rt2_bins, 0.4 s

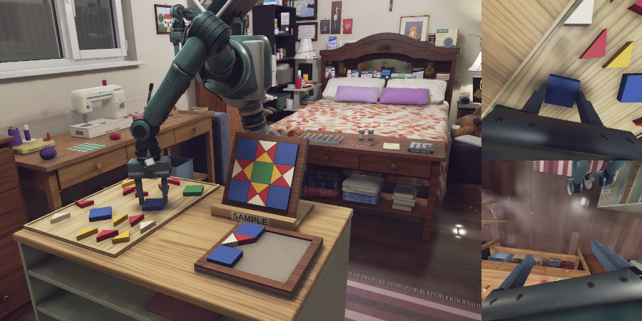R 343 -329 380, 0 0 -100, 0 100 0, 110. L 211 521 32, 0 0 -100, 98 18 0, 56. Base. Camera -173 1464 461, 13 -94 -31, -99 -13 -3

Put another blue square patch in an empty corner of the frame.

0 128 128 128 128 128 128 0 92 145 157 128 128 113 137 128 128 128
